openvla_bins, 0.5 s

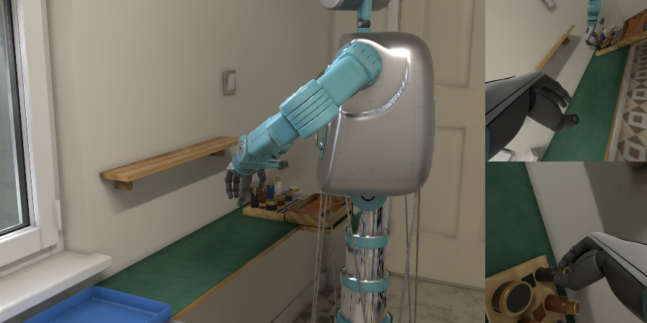R 44 105 2247, 3 86 51, -100 0 5, 15, tips 15 30 125, 21 57 126, 4 62 125. L -14 98 1604, -9 89 44, 36 44 -82, 26, tips 15 -27 124, 21 -67 125, 4 -68 125. Base. Camera 678, -1 -98 -21

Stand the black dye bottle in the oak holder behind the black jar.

128 129 128 128 128 128 0 128 131 127 128 128 128 128 127 127 128 128 128 128 128 128 70 128 128 128 128 128 128 128 128 128 128 128 128
